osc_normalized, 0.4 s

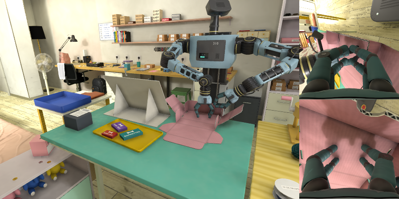R 390 51 17, 0 0 -100, -33 94 0, 54, tips 18 -35 131, 19 36 131, -19 35 131, -19 -34 131. L 353 120 89, -4 -76 -65, -5 65 -76, 2, tips 19 8 131, 19 -10 131, -19 -10 131, -19 7 130. Base. Camera 1484 315 493, -81 -49 -32, -51 86 -3

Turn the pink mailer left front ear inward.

[0.034, 0.000, 0.001, -0.005, -0.005, 0.003, -0.08, 0.000, -0.010, 0.007, 0.000, 0.000, 0.000, 0.000, 0.000, 0.000, 0.000, -0.011, 0.006, 0.309, 0.011, 0.283, -0.006, -0.107, -0.005, 0.94, 0.000, 0.000, 0.000, 0.000, 0.000, 0.000, 0.000, 0.000, 0.000, 0.000, -0.022, -0.008, 0.000, 0.000, 0.000]
